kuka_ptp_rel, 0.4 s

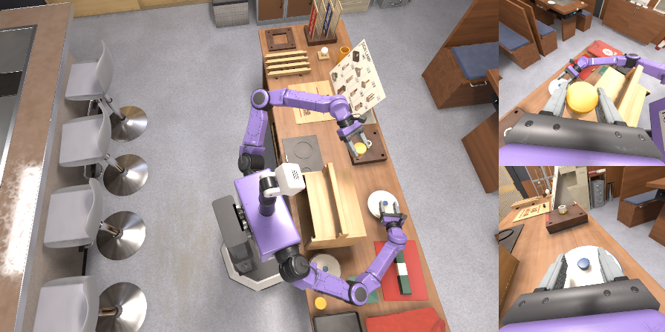R joints 59 41 111 72 124 43 -87, 670 -116 87, 42 84 -35, 90 -45 0, 58. L joints 137 53 70 99 133 65 -54, 504 85 449, 22 -81 -54, -97 -26 0, 52. Torso joints 694. Base. Camera -92 -312 1602, 11 39 -91, 94 -35 -4

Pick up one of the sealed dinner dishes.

R: PTP_REL {A1 -0.74, A2 -2.78, A3 0.25, A4 -3.20, A5 0.12, A6 0.05, A7 -1.88}
L: GRIP(40.0)
